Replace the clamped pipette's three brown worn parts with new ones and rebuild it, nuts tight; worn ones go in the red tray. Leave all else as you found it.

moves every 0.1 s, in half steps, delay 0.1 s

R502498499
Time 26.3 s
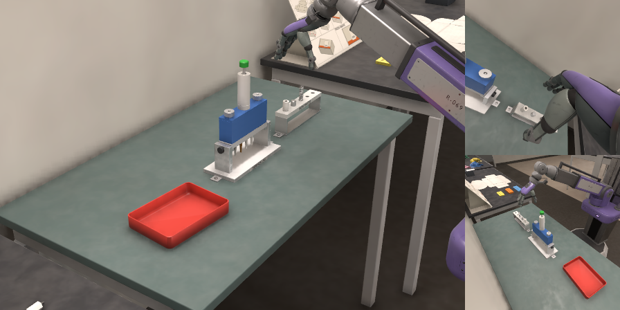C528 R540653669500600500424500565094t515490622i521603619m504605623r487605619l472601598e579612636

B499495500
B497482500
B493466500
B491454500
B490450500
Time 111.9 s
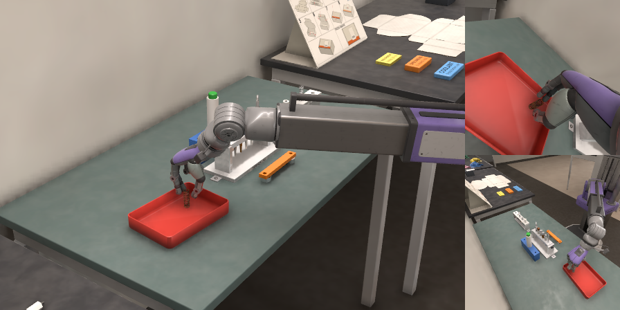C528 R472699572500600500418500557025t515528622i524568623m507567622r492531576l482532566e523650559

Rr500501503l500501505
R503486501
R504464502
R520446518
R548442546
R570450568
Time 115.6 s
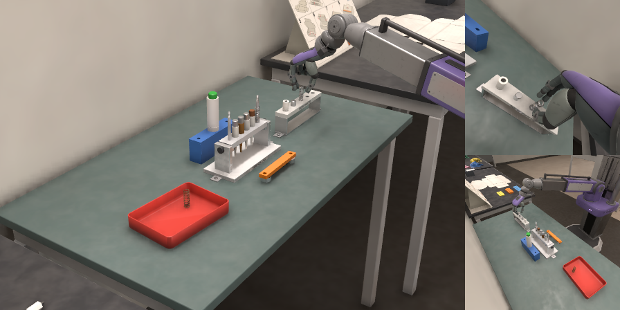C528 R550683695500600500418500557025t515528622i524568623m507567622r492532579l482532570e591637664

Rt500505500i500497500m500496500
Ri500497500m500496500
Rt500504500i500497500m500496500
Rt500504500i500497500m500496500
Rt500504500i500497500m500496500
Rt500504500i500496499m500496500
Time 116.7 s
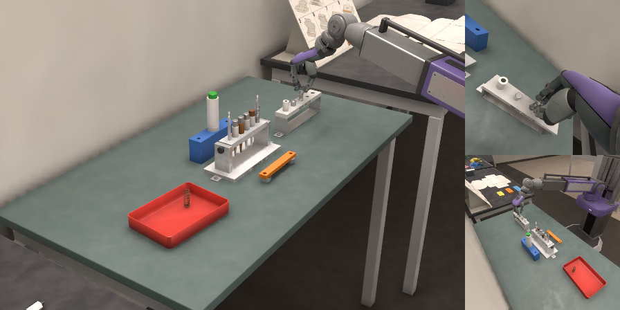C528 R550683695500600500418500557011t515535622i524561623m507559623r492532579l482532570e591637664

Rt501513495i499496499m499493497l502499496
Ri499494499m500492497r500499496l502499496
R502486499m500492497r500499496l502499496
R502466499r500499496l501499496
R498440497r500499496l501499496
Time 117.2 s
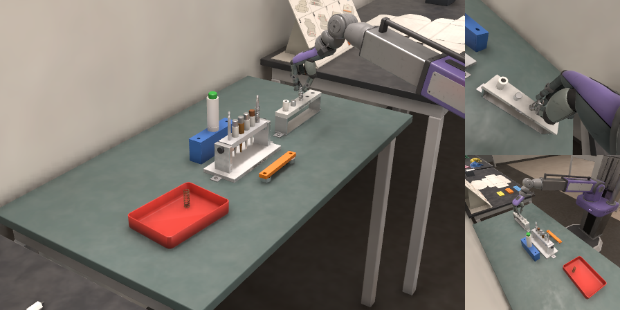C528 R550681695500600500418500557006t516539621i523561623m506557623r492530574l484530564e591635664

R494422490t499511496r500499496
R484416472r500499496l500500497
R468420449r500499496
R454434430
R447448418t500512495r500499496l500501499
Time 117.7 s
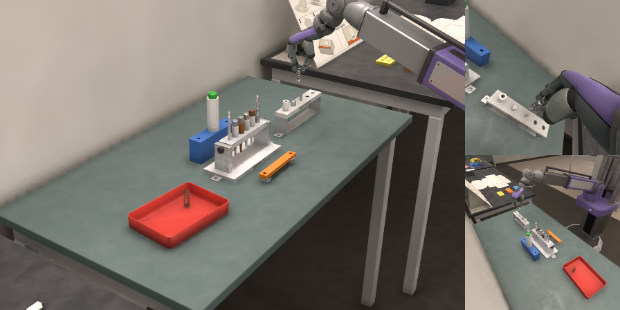C528 R544663688500600500418500557006t516538621i523560622m506557623r492529568l484530559e585619656

R443462411t500513495i499495499m500492497r500500496l500501499
R439472408l500501499
R438478406r500500497
R439482408m499492496r500500497
R441488407
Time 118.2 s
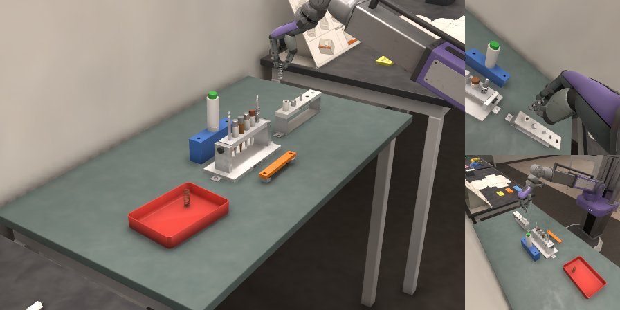C528 R529655666500600501418500557006t516538621i523560622m507557623r492528565l483531557e572613636

R438490406
R437494405
R438496406
R440498405
R441500407
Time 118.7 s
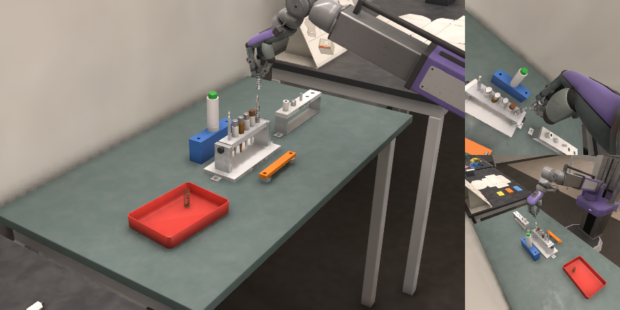C528 R513654642500600501418500557005t516538621i523560622m506557623r492528564l483531557e558612616

R442502409
R442504413
R453502428t499513495l501500500
R468502449
R482500469
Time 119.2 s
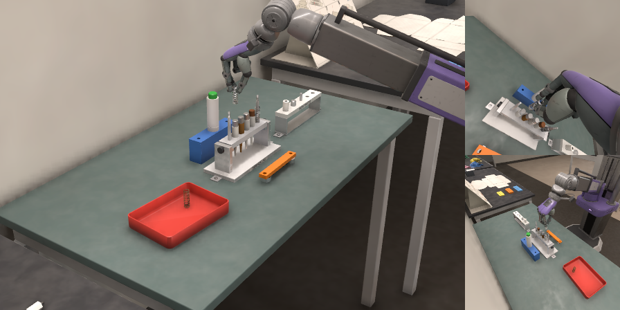C528 R499655622500600501418500557005t516538621i523560622m506557623r492528564l483531557e547612602

R494498485
hold
R503498501
hold
hold
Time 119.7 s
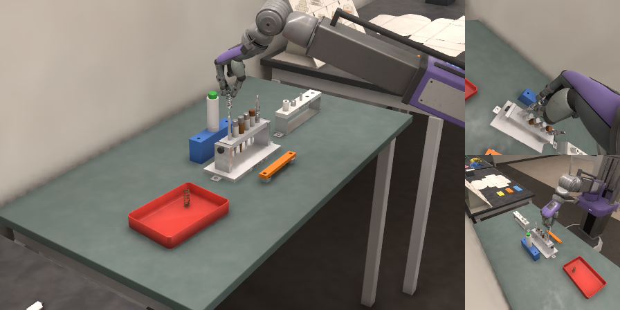C528 R497655617500600500418500557005t515538621i523560622m506557623r492528564l483531556e545613598

hold
hold
Rt498512495
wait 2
R504504500502500503500
R507512500507500508500
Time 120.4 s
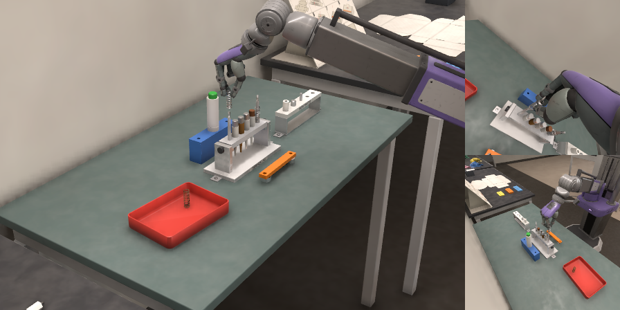C528 R497655618500600500418500557005t515538621i523560622m506557623r492528564l483531556e545613598

R507518500
R503522501
R501534502
R503546501
R503552501
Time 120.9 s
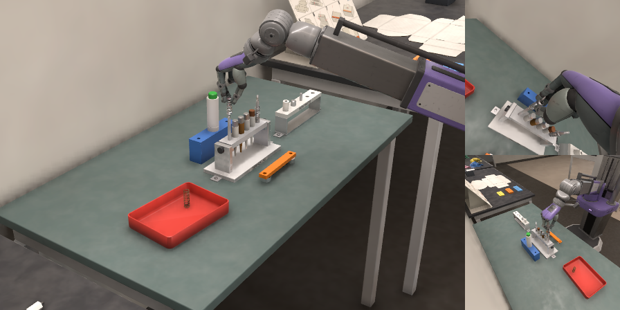C528 R497662618497600503418496556005t514538621i523560622m506557623r492528564l483531556e547621597

R502554499
R502548499
R503542501
R503532501
R503526501
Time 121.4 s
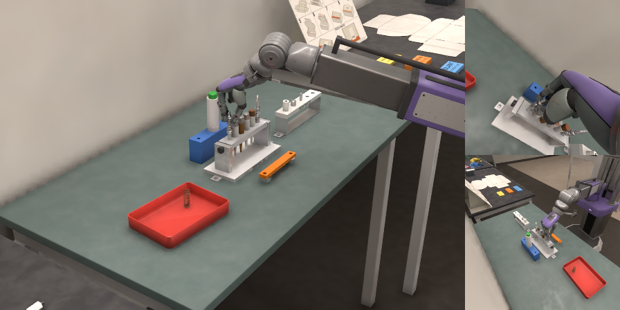C528 R497675618497600503418496556005t514538621i523560622m506557623r492528564l483531556e547632597

R503514501
hold
hold
hold
Rt500506498i500498499m500496498r500500499
Rt499500500i500501500m500501500r500500501
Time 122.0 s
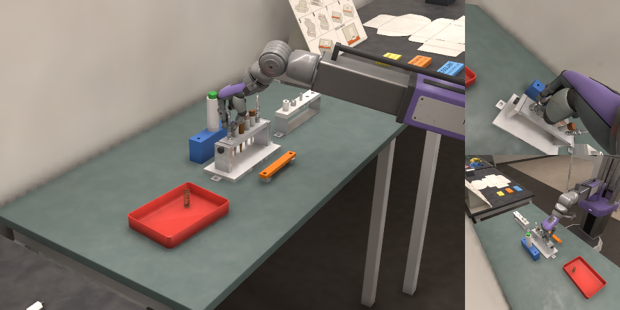C528 R497678618497600503418496556005t514538621i523560622m506557623r492528564l483531556e547633597

Rt500499500r499500500
Rr500500499
Rt500499499i500501500m500500499r500500499
Rm500501500
Rt500495500i500506500m500506500r500500501l500500501
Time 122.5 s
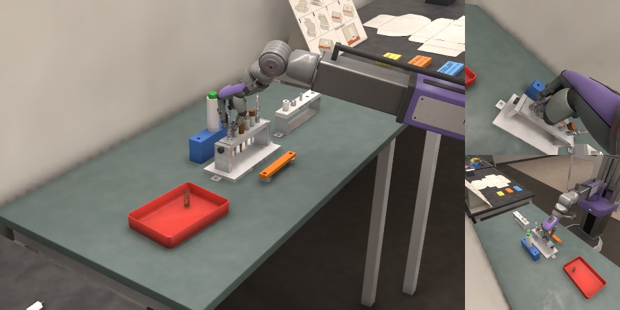C528 R497678618497600503418496556010t514536621i523562623m506559623r493528564l483531556e547633597

Rt500491500i500509500m500511500r499501506l499500505
Rm500509500l500499507
Rt501495500i500503500m500505500r499503507l500501507
Ri500499500r499502507l500501504
Rr500502506l500501503
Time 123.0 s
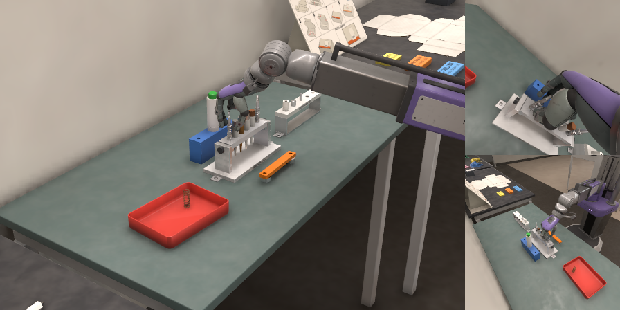C528 R497678618497600503418496556027t515527621i523570623m506569623r492530572l483531563e547633597

Rt500499501r500501504l500500502
Rr500500503l500501506
hold
Rr500500501
R502486499
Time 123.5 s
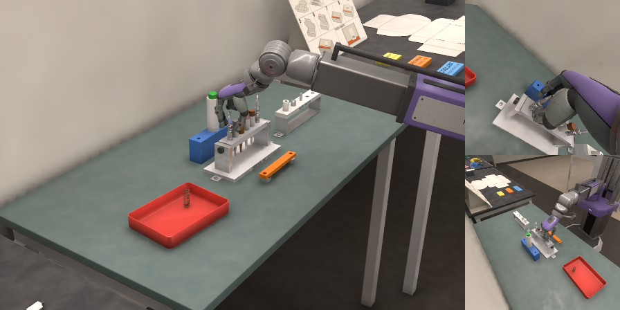C528 R497678618497600503418496556028t515526622i523568623m506569623r491531578l482532569e547633597

R502464499
R503442501
R503428501
R513426513507500496500
R527426538515500489500
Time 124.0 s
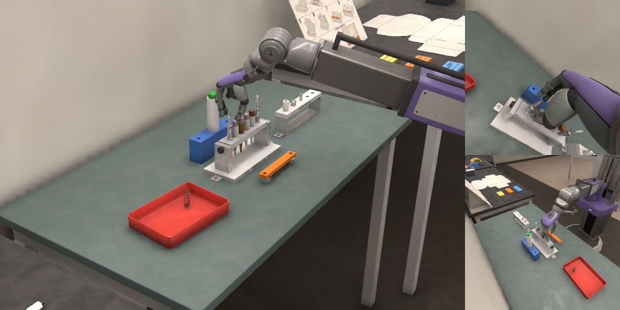C528 R497666618497600503418496556028t515526622i523568623m506569623r492531579l482532570e547622597

R544440563522500482500
R553468578526500478500
R552512576527502475500
R542558559529502474500
R528590539526500478500
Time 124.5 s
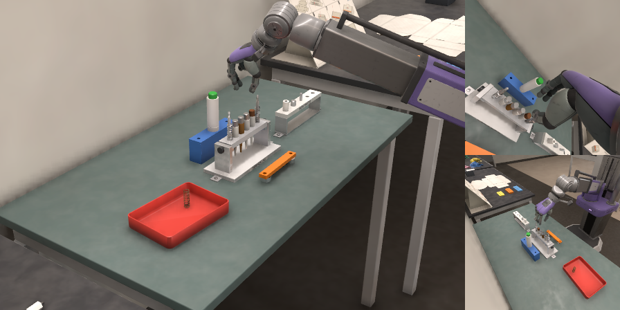C528 R507658633512597521417498556028t515526622i523568623m506569623r492531579l482532570e549616602

R513602518520500483500
R506592506511500491500
R503570501505500497500
R503540501
R502518499
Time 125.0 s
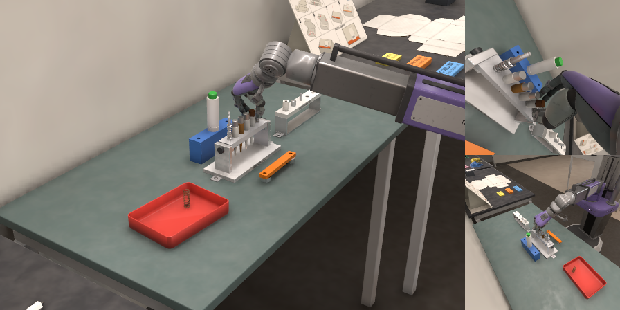C528 R511681639524591535417500556028t515526622i523568623m506569623r492531579l482532570e548638601

hold
hold
hold
Rt500504500i500498500m501497500
Rt500506500i500497500m501495500
Ri500496500
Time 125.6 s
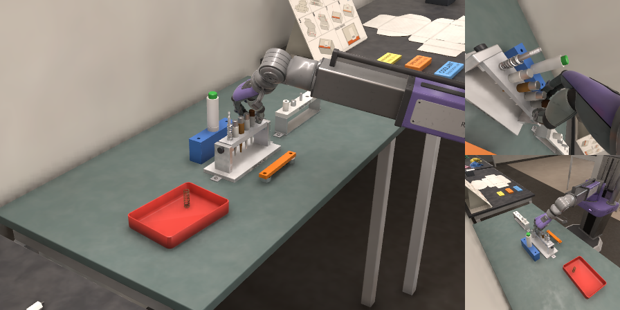C528 R511682639524591535417500556023t515529622i523567623m507567623r492531579l482532570e548639601

Rt500505500i500496500m500495500
Rt500505500i500496500m500495500
Rt500505500i500496500m500495500
Rt500500499i500496500m500499500
R503498501t500499499i500496499
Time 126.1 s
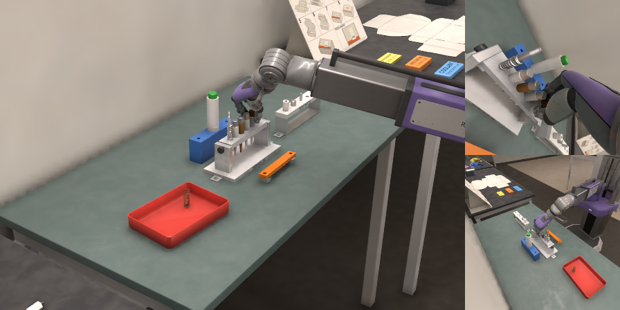C528 R511682639524591535417500556013t515534623i524562623m507562624r492531579l482532570e548639601

Rt500506498i500499500m499496499r500500499
Rt501514495i499497499m499493497r500499496l500500498
Rt502516495i499496499m499492497l501499496
Ri499494499r500499496
R503486501t501513496r500499496l502499496
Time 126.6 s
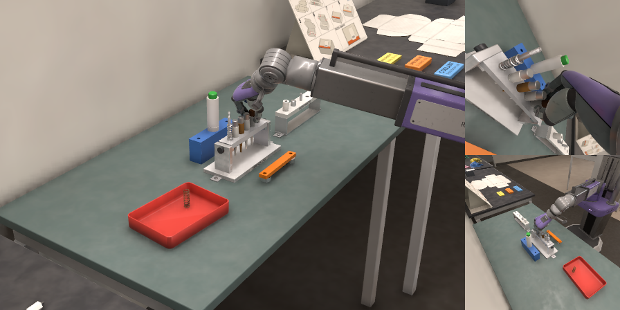C528 R511682639524591535417500556011t516536622i523561623m506561623r492531575l483531566e548639601

R503464501t500512496r500499496l501500496
R503442501r500499496l501500496
R503426501r500499496l501499496
R507416500t501514494m500491496r500499496l501500496
R515404503t501516494i499494499m500490496r500499496
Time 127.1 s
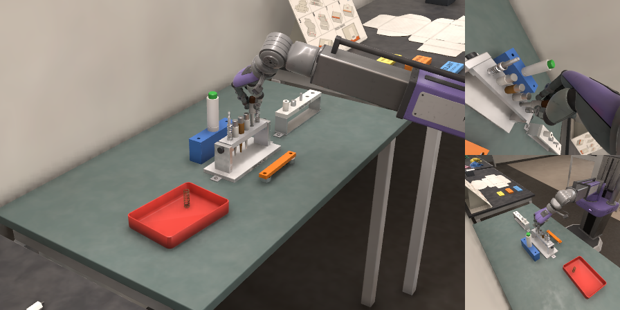C528 R511670639523591535417500556010t515535622i523560622m506561623r492529571l484530561e548631601

R536402507t501518493i499493498m500489495r500499496l500500498
R564410514r500500496l500500498
R589426522r500500496
R602448528
R607468537
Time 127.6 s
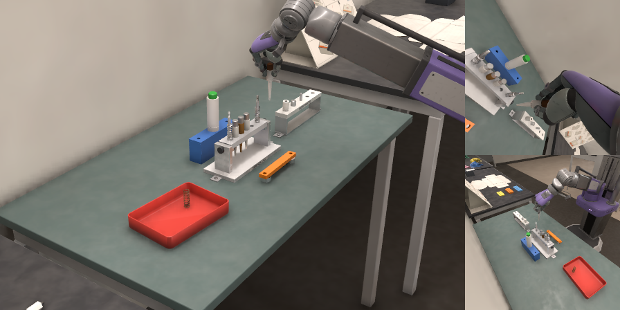C528 R527648643523591535417500556010t515536622i524560622m507561623r492528566l484531557e563610604

R610482549
R602496563r500501497
R590508575
R578518589
R560526599
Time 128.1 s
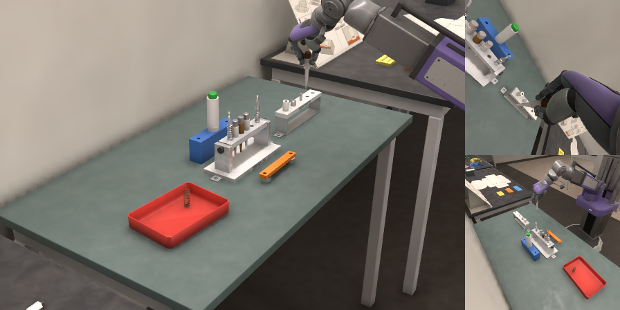C528 R551648659523591535417500556010t515536622i524560622m507561623r492529564l483531556e585611617

R541534606
R525538610
R512540611
R501544608
R494548604
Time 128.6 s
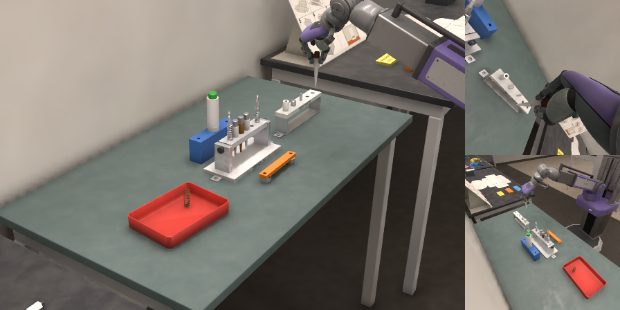C528 R557657684524591534417500556010t515536622i524560622m507561623r492529564l483531556e589617636

R488550595
R488548574
R491542547
R494528522
hold
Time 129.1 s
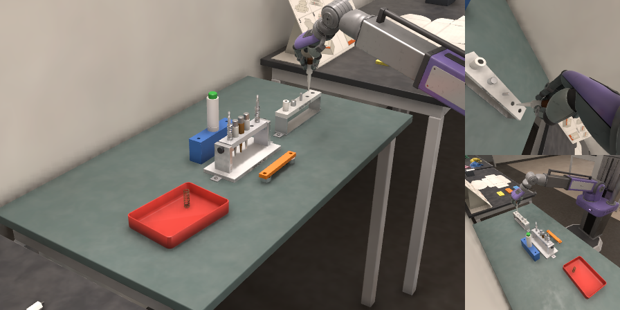C528 R555670703524591534417500556010t515536622i524560622m507561623r492529564l483531556e585628655

Rt501512496i499496499m499491496
hold
R502498499
hold
hold
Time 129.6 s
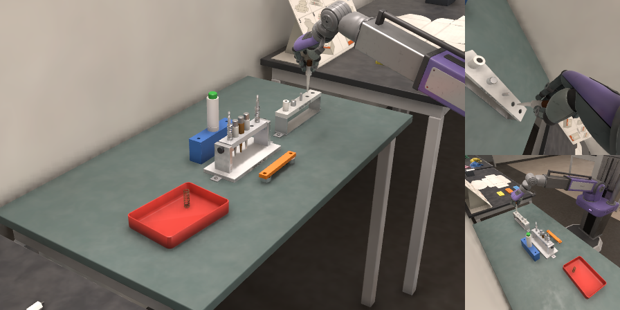C528 R555670703524591535417500556010t515535622i523560622m506561623r492529564l483531556e585629655

R502498499
hold
hold
R502498499
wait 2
R500502500495500499500
R500506500488500500500
R501512502490500499500
R500518500493500500500
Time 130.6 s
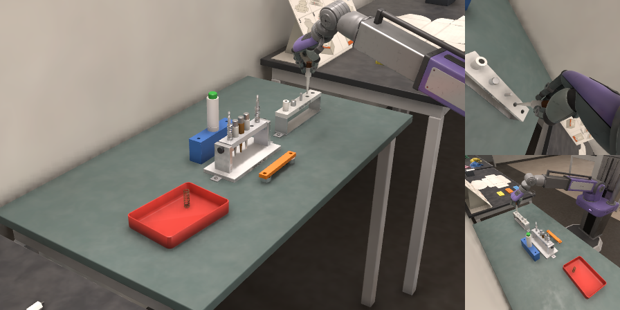C528 R554671703524592530417503556010t515535622i523560622m506561623r492529564l483531556e584629657

R500526500
R502530499
R502536499
R502540499
R502538499
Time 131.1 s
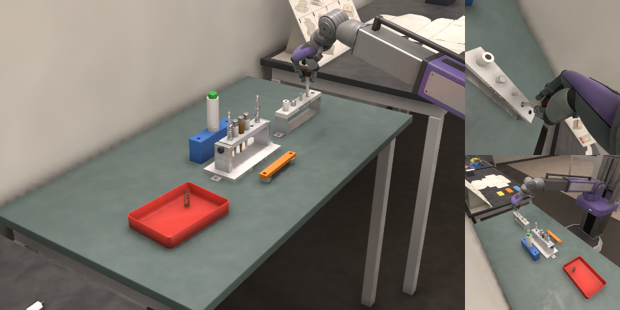C528 R554681703524593529417504556010t515535622i523560622m506561623r492529564l483531556e584636658

R502534499
R502526499
R502522499
R502512499t500512496
hold
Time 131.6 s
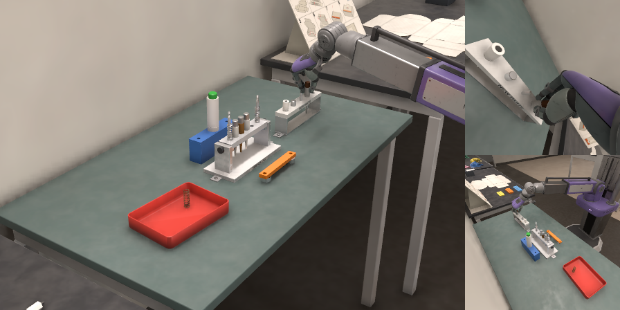C528 R554687703524593529417504556010t515535622i523560622m506560623r492529564l483531556e584642658

Rt500513495i499495499
R503500501t500515494i499494498m500491496
Rt501517493i499493498m500490495
Rt500509497i499497499m500495498r500500499
Rt500499500i500501500m499500500r500500501l500500501
Rm500501500r499500500l499500500
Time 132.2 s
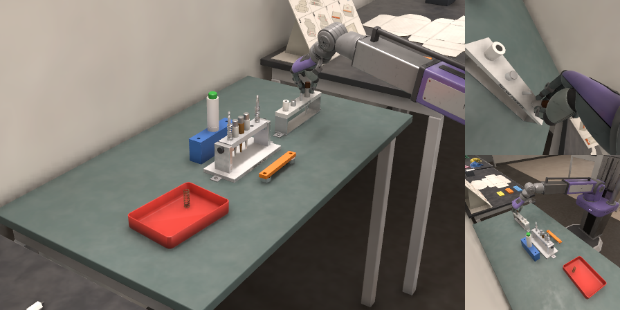C528 R554687703524593529417504556011t515534622i523560622m506561623r493529564l483531556e584642658

Rt500499500i500501500m500501500r500500499l501500500
Rt500499500i500501500m500501500r500500499l501500500
Ri500502500m500501500l501500500
Rt500495500i500505501m500505500r500500501l500500501
Rt500493500i500507501m500506500r500500505l499500505
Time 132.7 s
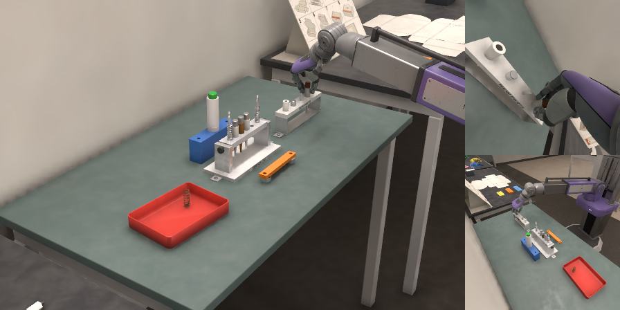C528 R554688703524593529417504556015t514533622i523562622m506563623r493529564l483531556e584642658

Rr499501510l500499507
Rl499501507
Rt501499500r499502508l500501507
Rl500502507
Rl500501506
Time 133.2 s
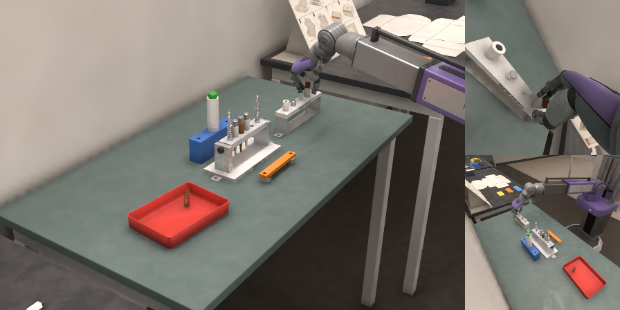C528 R554688703524593529417504556028t515526622i523568623m506569623r492530576l482531565e584642658

hold
R502496499498500504500
R503492501492500507500
R505488501487500513500l500501501
R506484503481502518500
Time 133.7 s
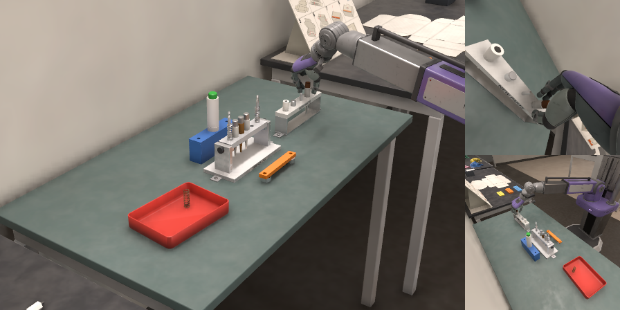C528 R554687703520595524417503556028t515526622i523568623m506569623r491531578l482532570e586641660

R508480505475502521500
R508480505475500521500l500500501
R508484505479500519500
R505488501485500514500
R504492502491502508500
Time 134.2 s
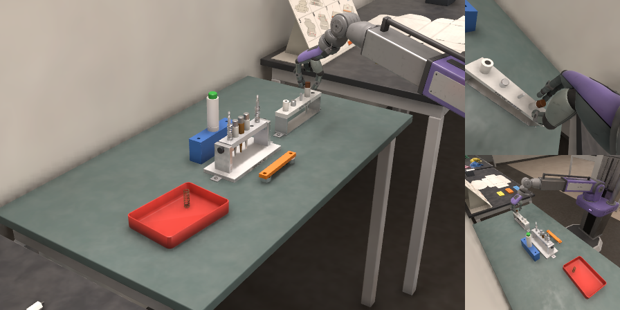C528 R555683703504600506417500556028t515526622i523568623m506569623r491531578l482532570e593637668

hold
hold
hold
Rt500505500i500495500m501496500
Rt500506500i500494500m501495500
Rt500506500i500493500m500495500
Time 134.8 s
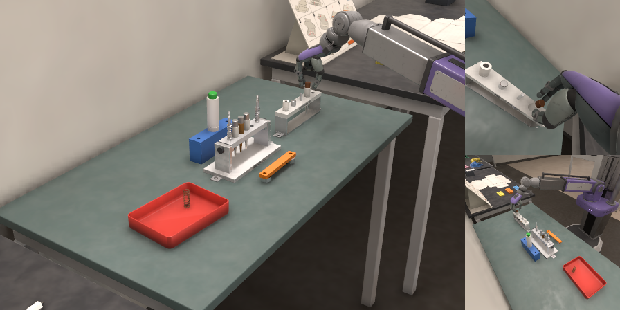C528 R555683703503600504418500557024t515528622i523566623m506567623r491531578l482532570e594637669

Rt500506500i500494499m500495500
Rt500505500i500495499m500495500
Rt500505500i500496499m500495500
Rt500502499i500499500m500499499
Rt500506497i500498500m500497498r500500498l501500499
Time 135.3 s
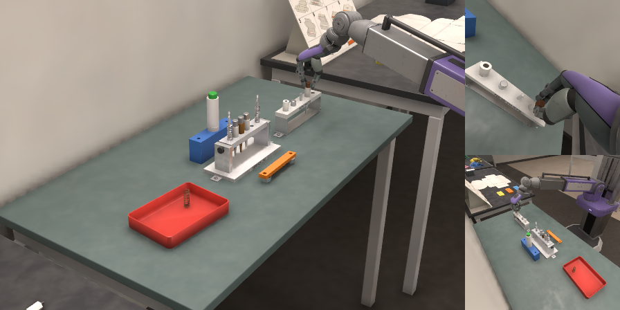C528 R555683703503600504418500557011t515534623i524559622m506561623r491531578l482532570e594637669

Rt501509496i499497500m500496498r500499496l502499496
hold
Ri499496499m499494498r500499496l502499496
Rr500499496l501499496
Rr500499496l501499496
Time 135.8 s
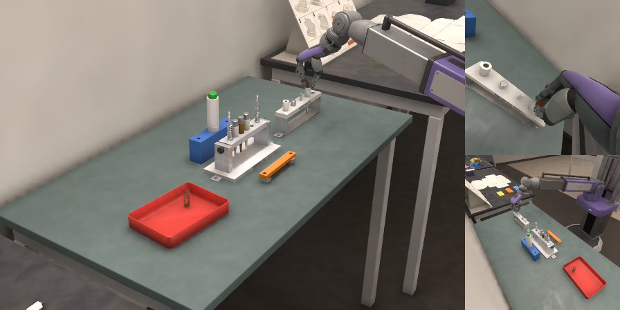C528 R555683703503600504418500557009t516536622i523558622m506560623r492530574l483531564e594637669

Rm500495498r500499496l501499496
Rt500508497r500499496l501500497
Rt500511496i499495499m500494498r500499496
Rt502519492i499491497m500490495r500499496l500501499
Rt503525489i498488496m499487494r500500496l500501499
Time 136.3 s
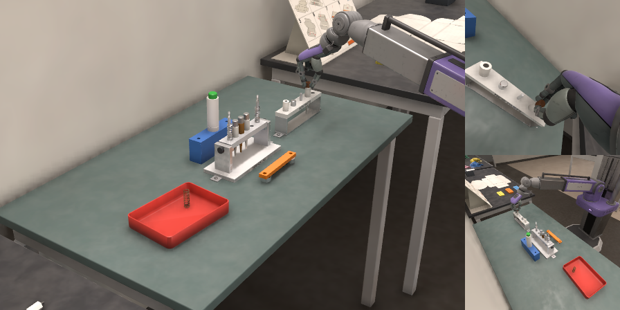C528 R555683703503600504418500557008t515536621i523557622m506560623r492528569l484530559e594637669

Rt503525488r500500496l500501499
Rm499486493l500500499
Ri498488496r500500497l500500499
Rt503523489r500500497
R497498502497500495500
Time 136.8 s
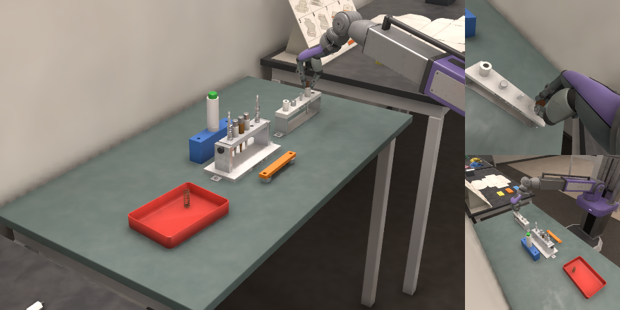C528 R555683703503600504418500557006t515537621i524556621m506560623r492528565l483531557e594637669

R493498504491500489500t502521491i497490497m499488495
R491498508488500484500t502517493i497493498m499490496r500500498
R489498509487500482500t501513495i498496499m500492497l501500500
R488498507489500481500t502511496m500493497
R491496508491500484500t501508497i499498499m500494497
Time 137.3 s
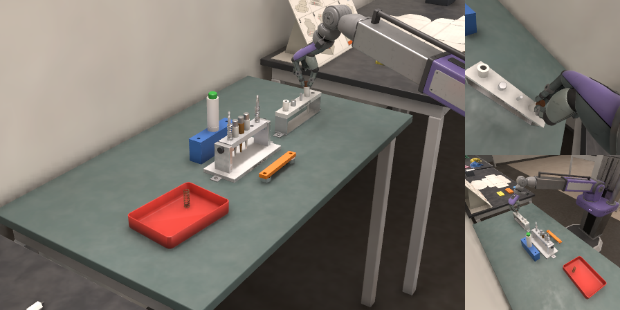C528 R553683705516599495419516556007t515536622i524556621m506559623r492528564l483531556e585633675

R492492507494500490500t501511496m500494497
R496486505t502516494i499497499m500494497
R496480505t502522490i499494498m500493497
R496478505t502526489i499493498m499492497
R496476505t502528487i498491497m499490496
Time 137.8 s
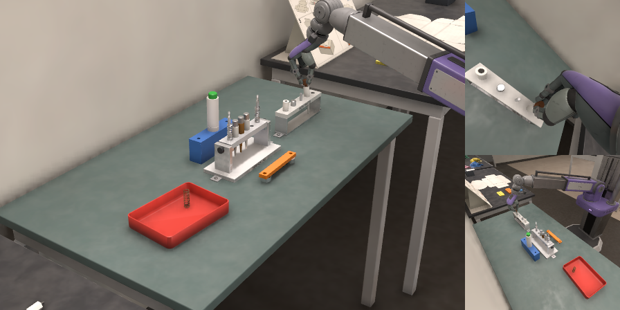C528 R552680706521597492420522555008t516534622i523555621m506558622r492528564l483531556e582630678

R493474504m499490495
R493474504t501523489i498492497m500490495
R496478505t501520491i499493497m500491495
R499486503t501518492
Rt502522490i498490497m499487494
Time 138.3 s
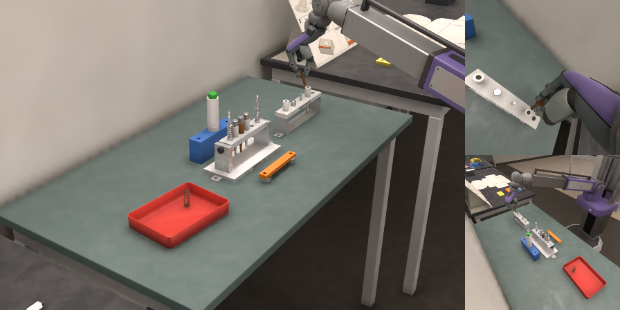C528 R550675707521598493420521555007t516537622i524557621m506560623r492528564l483531556e580626679

Rt502524489i498489497m499486494
R503498498t502524488m499486493
hold
Rt502521490i498492497m499488494
R501494497t501517493i498494498m499491496
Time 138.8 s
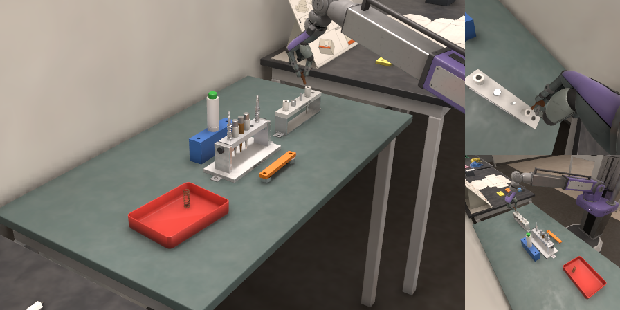C528 R551676707521598493420521555006t515536622i524555621m506559622r492528564l483531556e580626679

R499482487t501515494i498496499
R494470471i499496499m500492497
R485466439
R475474410502498499500t502518492i499494498m500490496
R471484392
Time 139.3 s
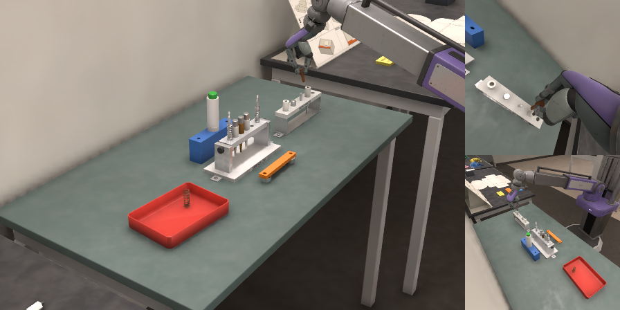C528 R547670696521598493419521555007t515536622i524556622m507560623r492528564l483531556e578621669

R467492385502500499500t501517493
R466498383502500499500t502520491i498492497m499488494
R464504384502500499500t502524489i498490497m499486493
R465506389502500499500i498489497
R462508388502500499500t503525488m499486493
